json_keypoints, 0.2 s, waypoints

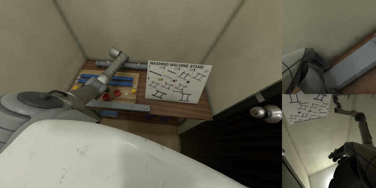R 81 -290 192, 45 -35 82, 52 85 9, 104, tips 9 -10 133, 25 112 135, 7 113 135, -11 113 131. L 755 468 37, -1 1 -100, -96 -28 1, 44, tips 14 -20 134, 25 -80 135, 7 -81 136, -11 -81 131. Base. Camera 117 28 718, 49 20 -85, 38 -93 0
{"right": {"points": [27.6, -247.4, 93.5, 49.1, -342.4, 186.9, 112.9, -236.9, 197.6], "thumb": [8.7, -10.1, 133.0], "index": [24.9, 112.4, 134.9], "middle": [6.5, 112.8, 135.3], "ring": [-11.4, 113.2, 131.3]}, "left": {"points": [756.5, 467.1, 157.1, 724.6, 459.2, 37.3, 786.1, 476.9, 36.9], "thumb": [13.6, -20.4, 134.2], "index": [24.8, -80.3, 135.5], "middle": [6.9, -80.8, 135.7], "ring": [-11.4, -81.1, 131.4]}, "base": [0.0, 0.0, 0.000]}

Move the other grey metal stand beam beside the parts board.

{"right": {"points": [27.4, -247.7, 93.3, 48.7, -342.9, 186.7, 112.4, -237.4, 197.6], "thumb": [8.8, -9.9, 133.1], "index": [24.9, 112.2, 134.9], "middle": [6.5, 112.7, 135.4], "ring": [-11.4, 113.0, 131.4]}, "left": {"points": [755.7, 466.8, 156.6, 731.0, 461.1, 36.8, 778.0, 474.7, 36.5], "thumb": [14.6, -54.4, 124.2], "index": [23.5, -60.6, 130.6], "middle": [6.6, -69.8, 132.7], "ring": [-11.3, -75.5, 130.5]}, "base": [-0.1, 0.0, 0.000]}
